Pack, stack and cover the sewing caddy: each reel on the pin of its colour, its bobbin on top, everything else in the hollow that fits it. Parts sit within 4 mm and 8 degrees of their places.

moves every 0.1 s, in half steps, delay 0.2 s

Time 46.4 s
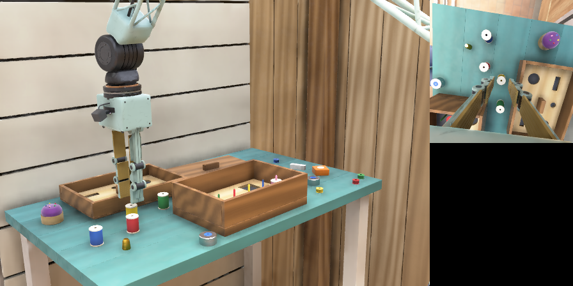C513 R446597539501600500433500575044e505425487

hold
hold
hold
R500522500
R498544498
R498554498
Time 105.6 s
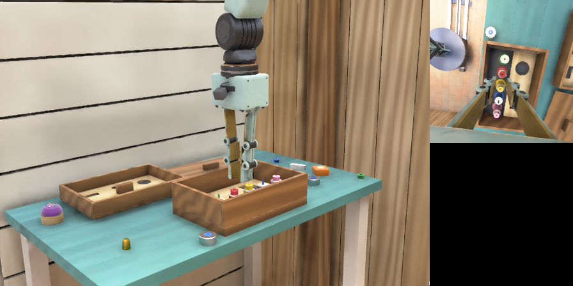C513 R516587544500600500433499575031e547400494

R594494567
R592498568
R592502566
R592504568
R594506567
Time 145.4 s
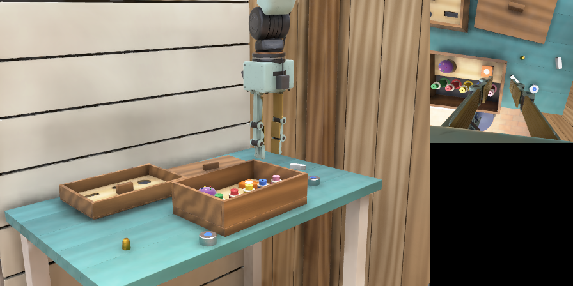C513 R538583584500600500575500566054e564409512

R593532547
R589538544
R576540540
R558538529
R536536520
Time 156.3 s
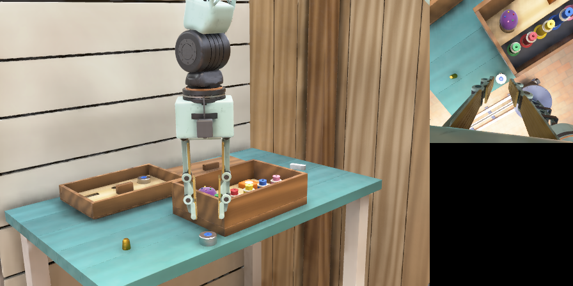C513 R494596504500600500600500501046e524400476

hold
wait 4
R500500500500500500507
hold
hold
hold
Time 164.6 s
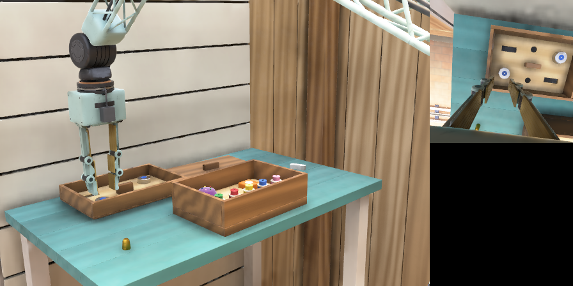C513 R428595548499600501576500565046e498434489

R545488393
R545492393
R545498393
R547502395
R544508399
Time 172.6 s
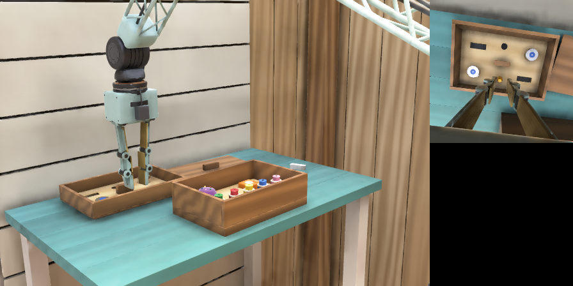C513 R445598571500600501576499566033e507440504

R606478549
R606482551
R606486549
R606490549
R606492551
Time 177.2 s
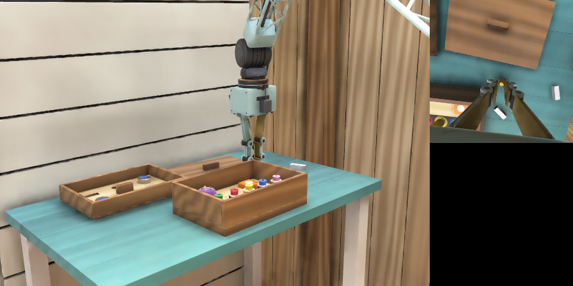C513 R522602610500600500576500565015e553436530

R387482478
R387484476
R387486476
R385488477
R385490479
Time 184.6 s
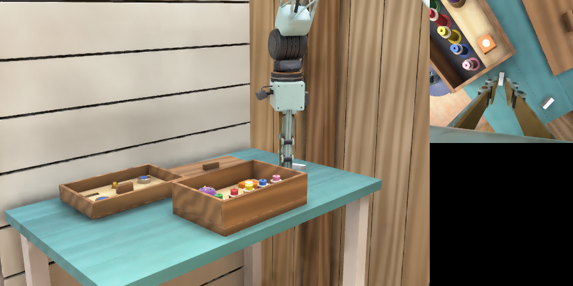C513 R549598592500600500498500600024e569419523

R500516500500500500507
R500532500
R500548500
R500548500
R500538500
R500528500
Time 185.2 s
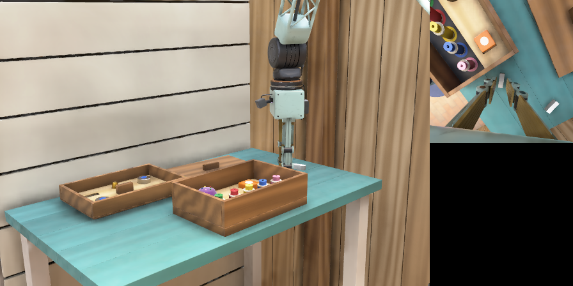C513 R549606592500600500498500600031e568424527

R500514500
hold
hold
hold
R500500500500500500469
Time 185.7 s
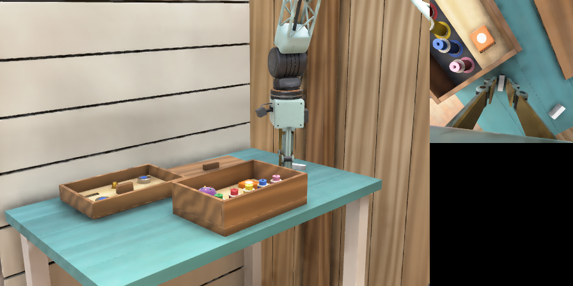C513 R549609592500600500498500600031e567427529

hold
hold
hold
hold
hold
R500486498
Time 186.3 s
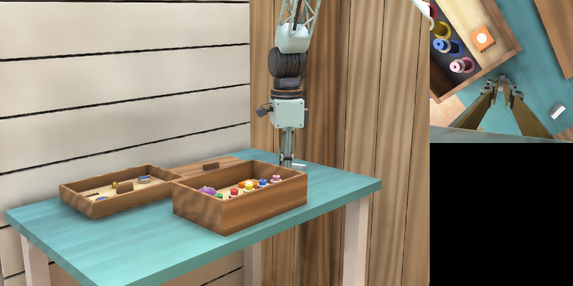C513 R549610592500600500498500600015e567427529

R498462498500496500500
R492430499500492500500
R484408499500488498500
R469400499498486498500
R453402498498484498500
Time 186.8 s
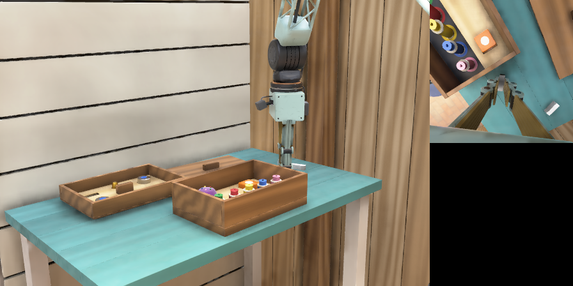C513 R548600591499600501495499600015e568418522

R435416497498484498500
R416432496498482500500
R402452494498482500500
R392470496498482500500
R388490495498482500500
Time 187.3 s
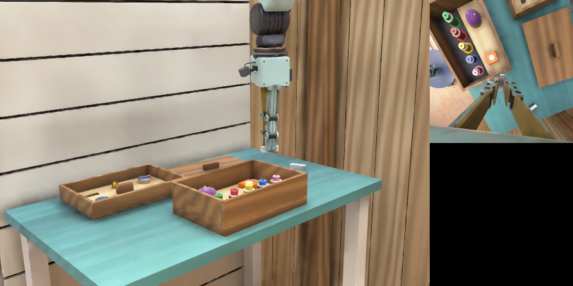C513 R532578590501600501480500598015e560409511

R388504495500482502500
R390516494501482504500
R390524494501484504500
R390534494501484504500
R393540494501484504500
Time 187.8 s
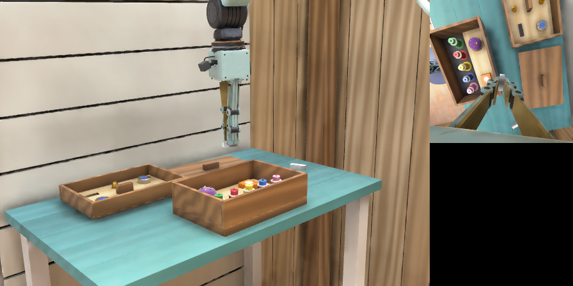C513 R507576589502600500466501594015e547414510

R396544495503484504500
R398548495501484504500
R397554493501482504500
R402560494503482504500
R410564497503480504500
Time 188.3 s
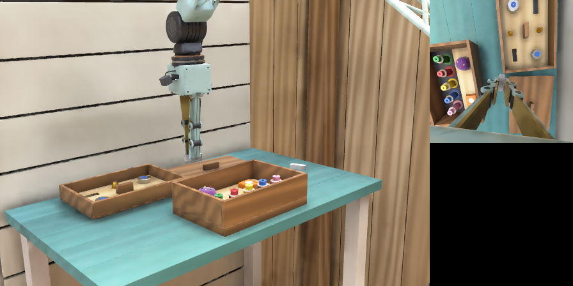C513 R477587587502600499452502588015e526430512

R422564497503480504500
R445554497501480504500
R467542497503484506500
R486526500503488506500
hold
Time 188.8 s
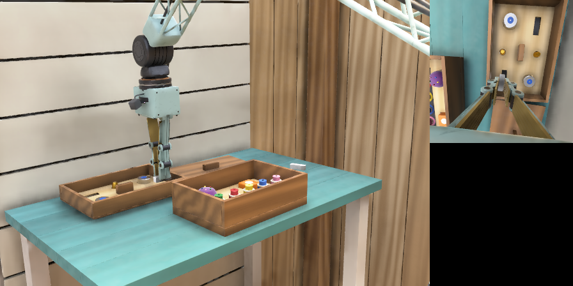C513 R458601585502600499437502578015e514445513

hold
hold
hold
hold
hold
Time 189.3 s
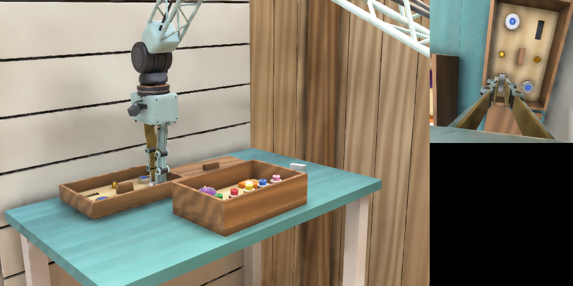C513 R457604586500600500434500575015e514445513

hold
R500504500
R500508500
R500510500500498500500
R500510500
R500512500
R500512500
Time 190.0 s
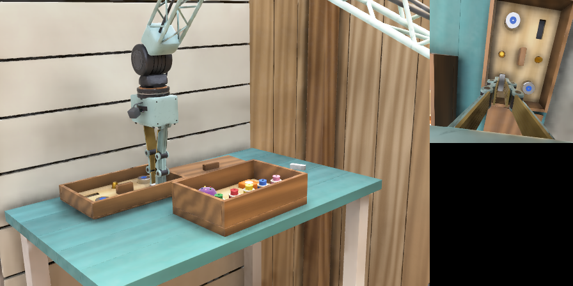C513 R457605586500600500434500575015e514446514

R500510500
hold
hold
R500500500
hold
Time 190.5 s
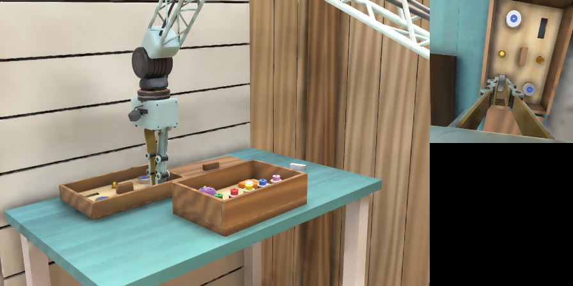C513 R457607586500600500434500575015e514447514

hold
hold
R500500500500500500510
R500500500500500500507
hold
hold
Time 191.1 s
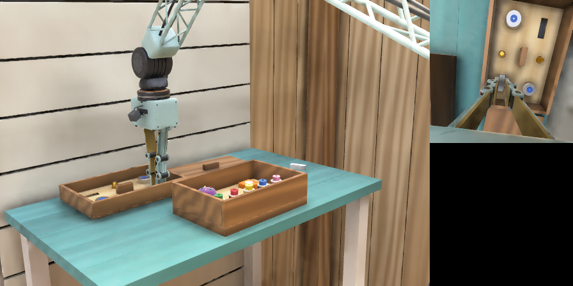C513 R457607586500600500434500575018e514447514

R500494500
R500474500
R504460501500506500500
R513458506500516500500
R529468515498526498500
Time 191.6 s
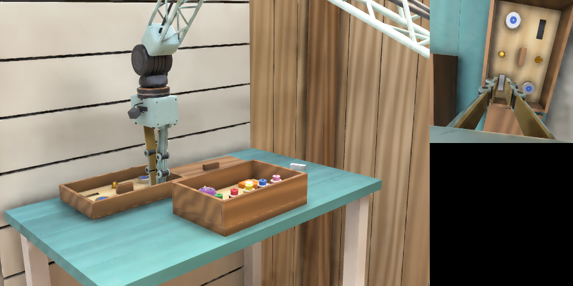C513 R457604586500600501434499575022e514446514

R556468529498534498500
R578470540498536500500
R593474545500534500500
R597480549500530500500
R601484548500526498500
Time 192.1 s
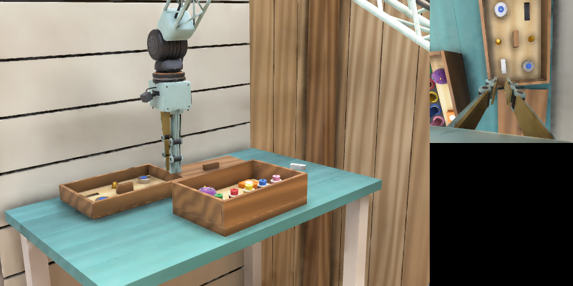C513 R472595594500600500458500591022e525437516

R602488550500524498500
R602490550500524498500
R600490550500522498500
R602492552500522498500
R602494550500522498500
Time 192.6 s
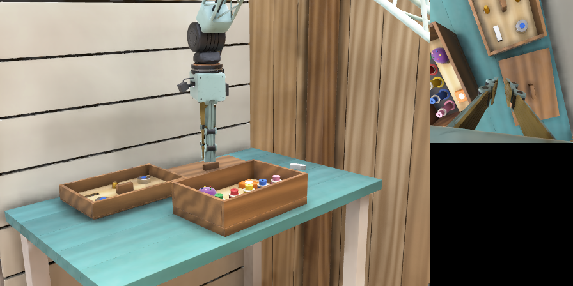C513 R498591606499600500479500598022e541434524

R602496550500522498500
R600498550502522498500
R600500552502522498500
R602500550502522498500
R602502552502522498500
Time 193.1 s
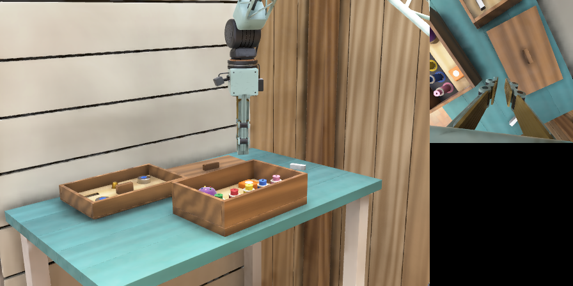C513 R524590619499600499499501600022e557435531

R602506550502524498500
R602508550502526498500
R599512548500528498500
R597516549502532498500
R589520544502534498500
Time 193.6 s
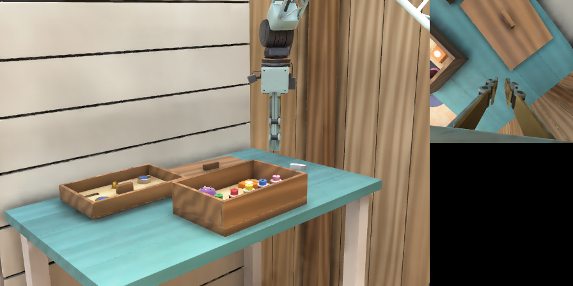C513 R550592633499600499522501598022e573440539

R566522533502532498500
R542520521502526498500
R520516511502520498500
R509512503502514498500
hold
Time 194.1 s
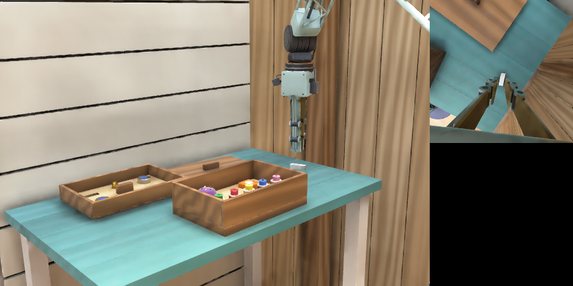C513 R565596640499600499545501589022e581446544

hold
R500498500502500500500
hold
hold
hold
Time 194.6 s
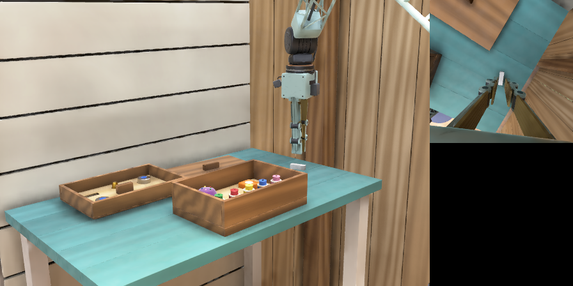C513 R566597640500600500549500587022e581446544

hold
R498500500500500500509
hold
hold
hold
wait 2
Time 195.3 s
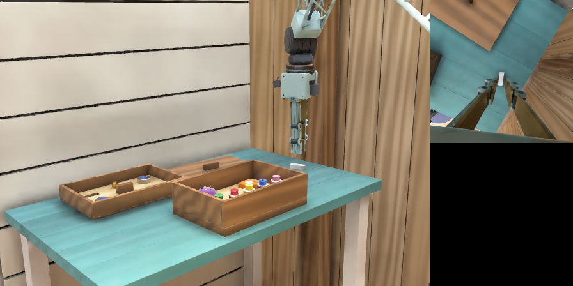C513 R566597640500600500549500587031e581446544

R500506500
R500522500
R500538498
R500548498
R500544500
R500538500
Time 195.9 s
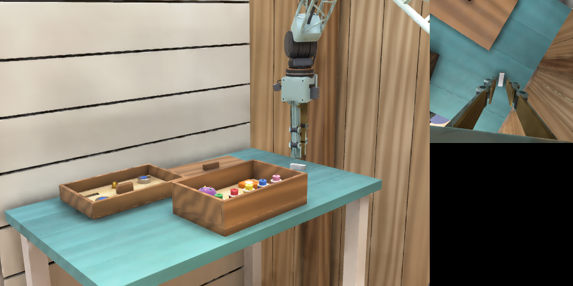C513 R566601640500600499549501587031e581449545

R500526500
hold
hold
hold
R500500500500500500469
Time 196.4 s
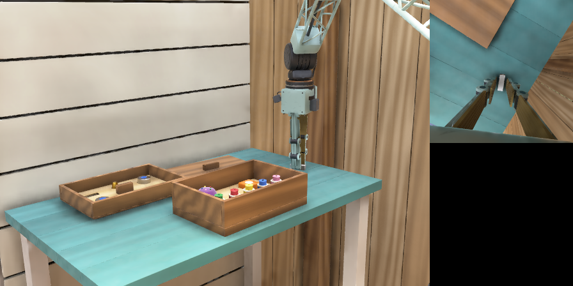C513 R566610640500600500549501587031e581453547

hold
hold
hold
hold
hold
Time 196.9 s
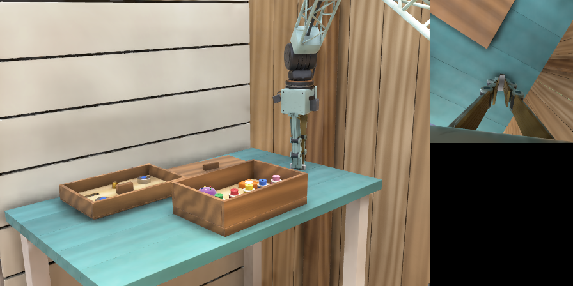C513 R566610640500600500549500587015e581453547

R496496499500496500500
R489488496500488500500
R470478489500480500500
R439472476500472500500
R413470464500468498500
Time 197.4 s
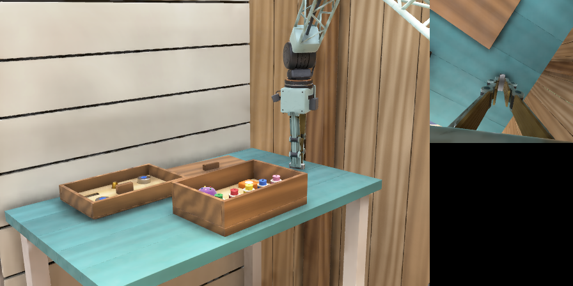C513 R563607639499600500542501591015e579451546

R397474456500470498500
R391478455500474498500
R391482453498478500500
R391486453498480500500
R391486455496480503500
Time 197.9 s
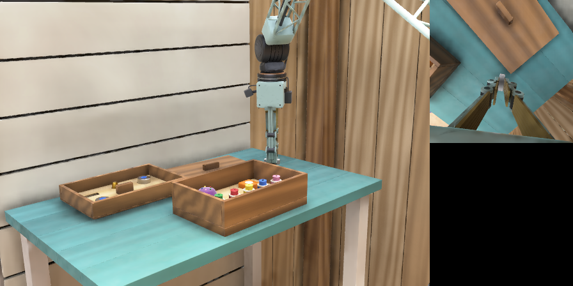C513 R540601630501600501520499598015e567445540

R391488455498482502500
R391488455498482502500
R391490453498482502500
R391490453498482502500
R391494453498484502500
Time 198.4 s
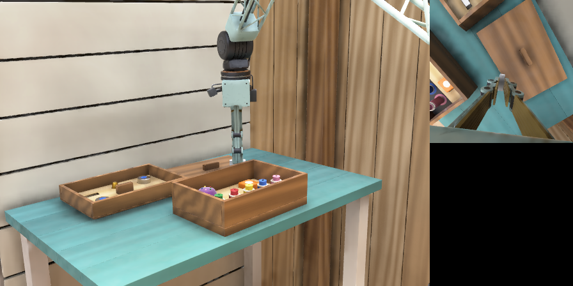C513 R509598617501600500501500600015e547441531

R389494454498484502500
R389496456498484502500
R391496455498484502500
R391496455500484502500
R389496454500482502500
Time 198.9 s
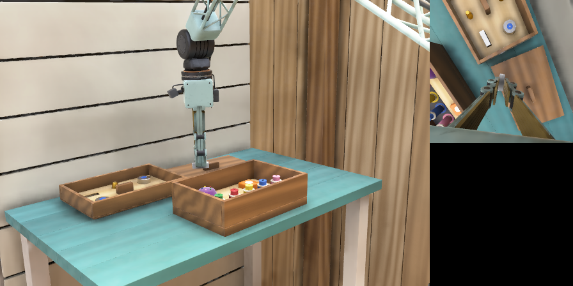C513 R481596605501600500486501599015e530443523

R389496454500482502500
R391500453498482502500
R391502455498482502500
R391504455498482502500
R389504456501482504500
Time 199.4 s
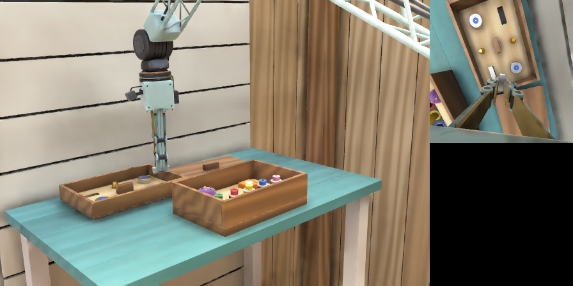C513 R453596593502600500471501596015e514448515

R389506454501480504500
R389510454501478504500
R391514455500474502500
R398520458500472502500
R413526464501470504500
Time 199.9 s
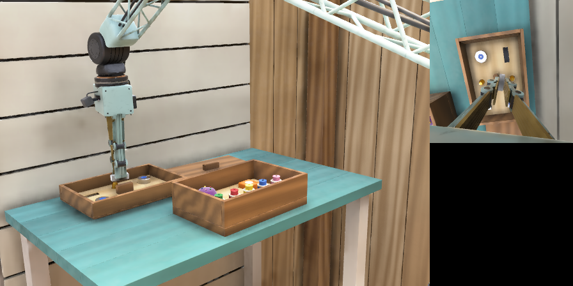C513 R425598581502600500453501588015e497459507

R435528472501472504500
R463524486501478504500
R485518496501486504500
R498508500499494504500
hold
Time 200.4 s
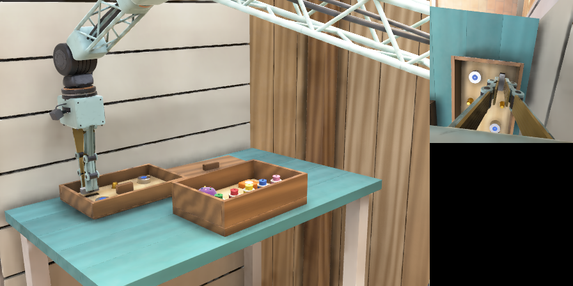C513 R410604575502600500435501576015e489469503

hold
hold
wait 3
R500502500500498500500
R502506500
R502508500
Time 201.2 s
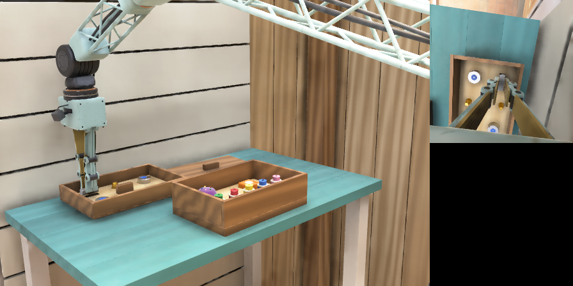C513 R410604575500600500435500576015e489469504

R500510500
R500510500
R500512500502500500500
R500510500
hold
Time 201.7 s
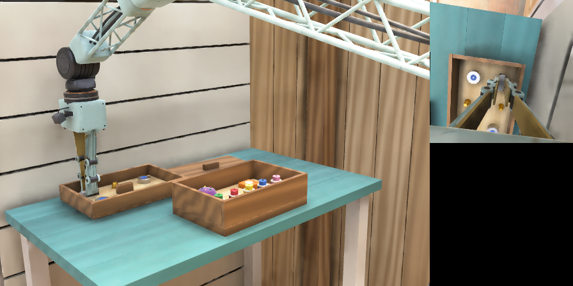C513 R410606575500600500434501575015e489470504

hold
R500500500500500500510
R500500500500500500507
hold
hold
hold
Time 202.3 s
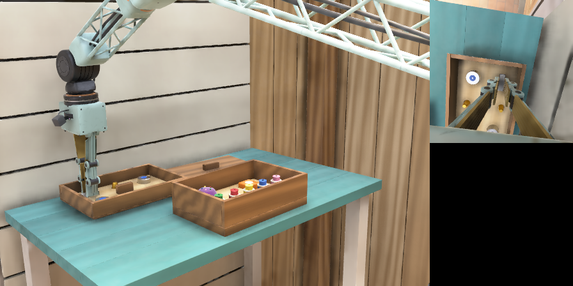C513 R410607575500600500434500575023e489470504

R500484500
R502466500
R515454504
R532460507
R555466515
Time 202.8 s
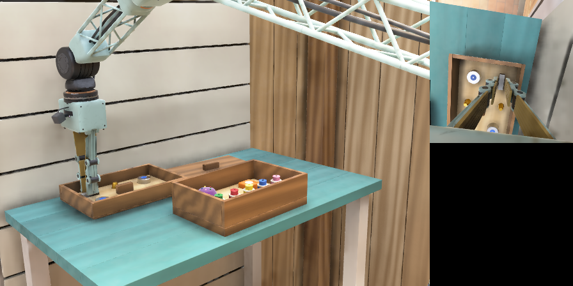C513 R410603575500600501434500575022e490465503

R576468518
R582474519
R574482516
R555496513
R538506508
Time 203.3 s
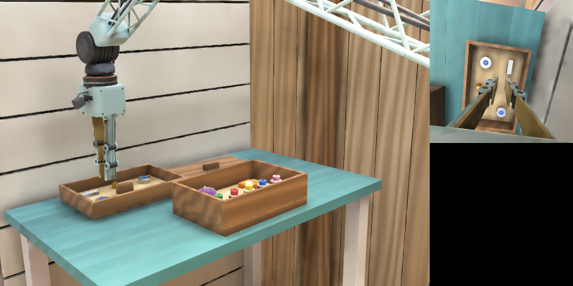C513 R427595579499600501434499575022e501451506

R519508505
hold
hold
hold
hold
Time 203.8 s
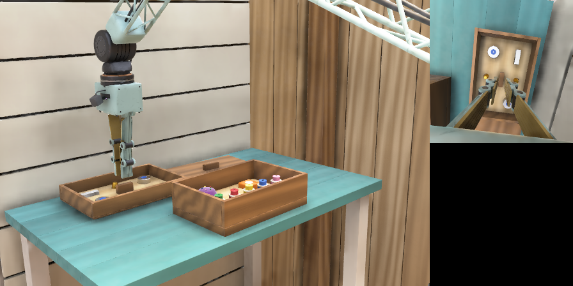C513 R434595580500600500434499575022e503449507

hold
hold
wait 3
R500500500500500500509
hold
hold
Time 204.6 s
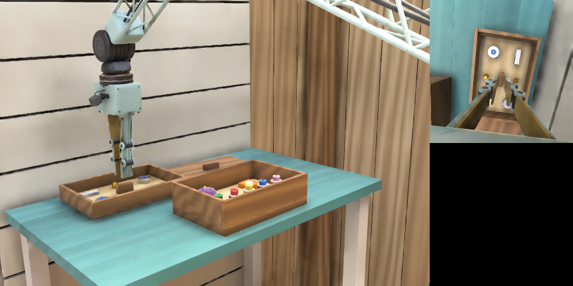C513 R433595580500600500434500575024e503450507

hold
R500514500
R500538500
R500556500
R500554500
R500536500
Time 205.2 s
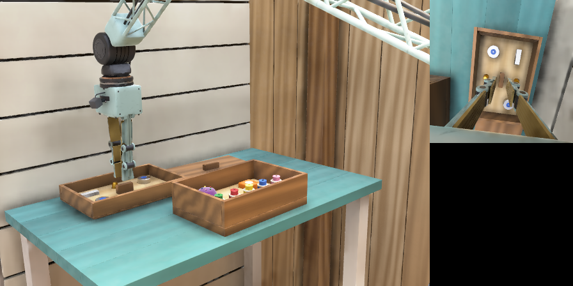C513 R433598580500600500434500575031e502451507

hold
hold
hold
hold
R500502500500502500469
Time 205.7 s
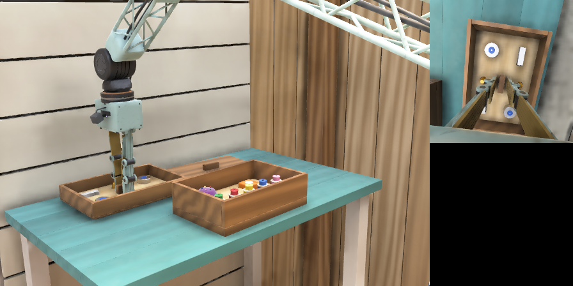C513 R433606580500600500434500575031e501456509

hold
hold
hold
hold
hold
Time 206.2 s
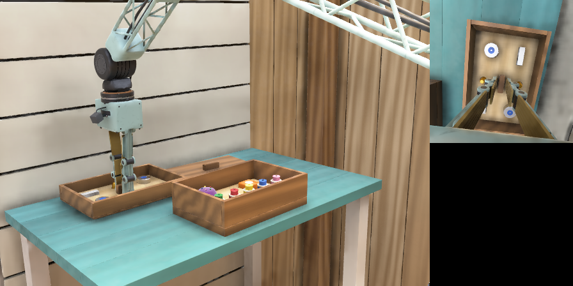C513 R433607580500600500435500576021e501456509

hold
hold
R502490500
R504476499
R513452496
R527434491
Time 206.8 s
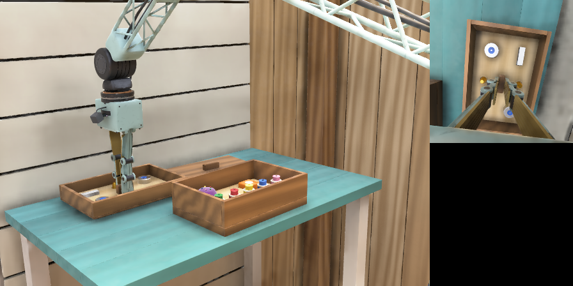C513 R434606580500600500435500576015e501455509

R542424487500498500500
R558426480
R569436476
R577448475
R581456474
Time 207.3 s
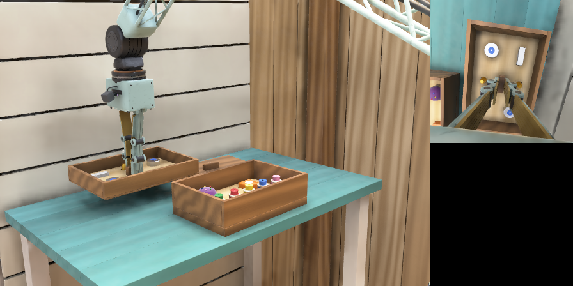C513 R445590576499600502434498575015e511436504

R582462472
R582466472
R584470472
R586474471
R586476471
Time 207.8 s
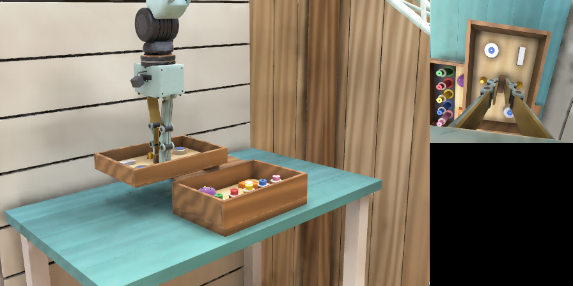C513 R467581569499600502434498575015e524418499

R588480471
R588482471
R588488471
R589488473
R587494473
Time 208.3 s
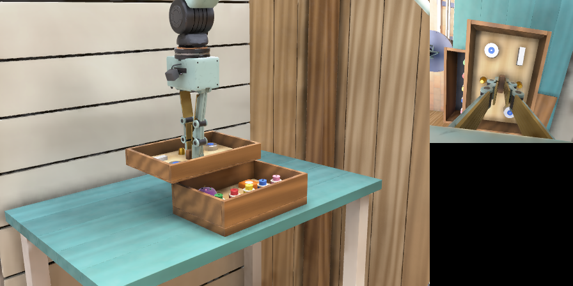C513 R489577562499600502434498575015e537406495

R586498471
R579504473
R567508477
R550514483497498496500
R533518490
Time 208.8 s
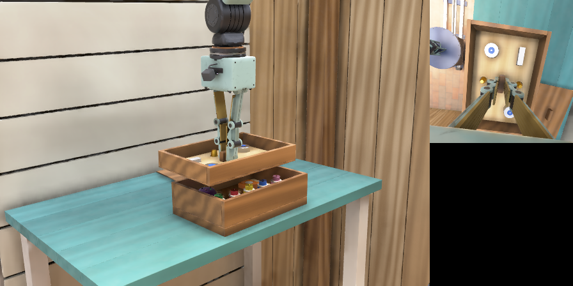C513 R509578556499600501434498575015e546400494

R517514495
R506506497
R500498498
hold
hold
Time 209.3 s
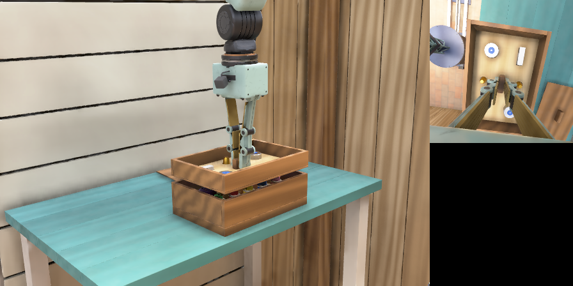C513 R515582554500600500433500574015e549400496

hold
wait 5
R500498500
R500502500
R500506500
R500506500
